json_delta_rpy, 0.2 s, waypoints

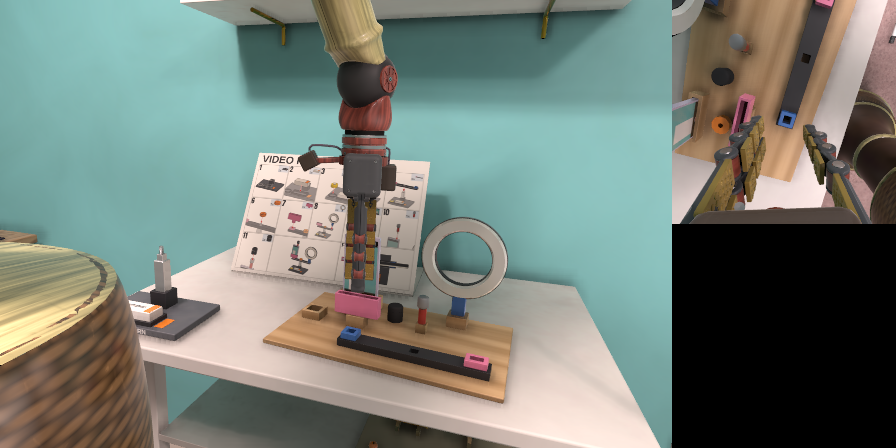R 484 -245 924, 0 0 -100, -98 -20 0, 44. Camera -148 -388 1142, 94 27 -22, 28 -96 3

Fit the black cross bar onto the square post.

{"arm": {"position": {"x": -11.1, "y": -48.0, "z": -26.8}, "rotation": {"roll": -0.5, "pitch": 0.0, "yaw": -10.0}}}
